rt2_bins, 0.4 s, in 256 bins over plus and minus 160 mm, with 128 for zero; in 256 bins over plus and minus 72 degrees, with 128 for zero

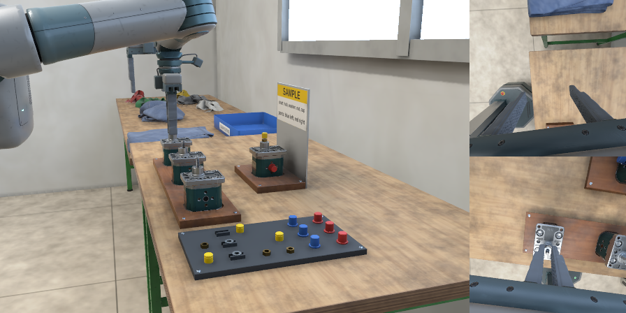R 486 192 119, 0 0 -100, 0 -100 0, 15. L 449 493 213, 0 1 -100, 99 10 0, 95. Base. Camera 310 -1114 368, 26 93 -25, 96 -27 -1

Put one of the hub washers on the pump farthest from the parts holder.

0 128 128 130 128 128 128 204 128 128 128 128 128 128 66 128 128 128
